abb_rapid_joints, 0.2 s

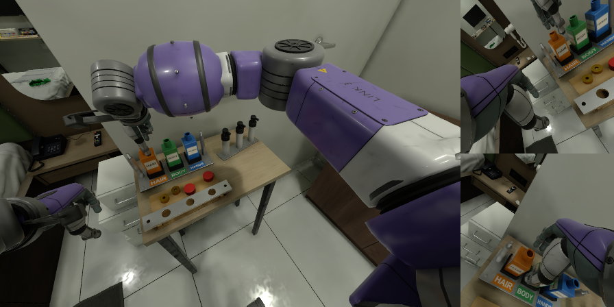R joints 129 18 -95 91 -121 76 -103, 607 20 146, 0 -1 -100, 100 2 0, 56, tips 15 11 124, 24 81 125, 6 82 126, -10 40 62. L joints 119 59 -91 141 48 -84 84, 444 153 112, 0 0 -100, -100 -1 0, 28, tips 15 -16 124, 16 -74 125, 6 -43 74, -10 -40 65. Torso joints 325. Base. Head -29 45. Camera 185 -39 448, 62 -34 -70, -48 -88 0
T_ROB_R: MoveAbsJ [128.6,18.0,-95.0,90.7,-121.0,76.3,-103.5], vmax, fine, tool0;
T_ROB_R: g_MoveTo 55.6;
T_ROB_R: Set_thumb [14.7,10.9,124.4];
T_ROB_R: Set_index [23.6,81.2,125.3];
T_ROB_R: Set_middle [6.4,82.0,125.8];
T_ROB_R: Set_ring [-9.9,40.4,61.6];
T_ROB_L: MoveAbsJ [119.4,59.4,-91.4,140.6,48.2,-84.1,84.2], vmax, fine, tool0;
T_ROB_L: g_MoveTo 28.0;
T_ROB_L: Set_thumb [15.3,-15.8,124.3];
T_ROB_L: Set_index [15.8,-74.1,124.7];
T_ROB_L: Set_middle [6.2,-43.5,73.8];
T_ROB_L: Set_ring [-9.9,-40.2,65.4];
Set_torso [324.8];
Set_base [0.0,0.0,0.0];
Set_head [-28.6,44.8];

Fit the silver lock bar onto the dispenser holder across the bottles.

T_ROB_R: MoveAbsJ [129.2,24.8,-95.3,103.0,-122.1,79.4,-98.2], vmax, fine, tool0;
T_ROB_R: g_MoveTo 56.6;
T_ROB_R: Set_thumb [14.8,10.9,124.4];
T_ROB_R: Set_index [23.6,81.5,125.3];
T_ROB_R: Set_middle [6.4,82.4,125.7];
T_ROB_R: Set_ring [-10.4,40.2,65.1];
T_ROB_L: MoveAbsJ [117.1,54.4,-92.3,140.0,45.0,-86.4,88.1], vmax, fine, tool0;
T_ROB_L: g_MoveTo 32.9;
T_ROB_L: Set_thumb [15.2,-13.1,123.5];
T_ROB_L: Set_index [14.8,-80.1,125.7];
T_ROB_L: Set_middle [7.1,-43.5,74.3];
T_ROB_L: Set_ring [-9.8,-40.2,66.7];
Set_base [-0.1,-0.1,0.0];
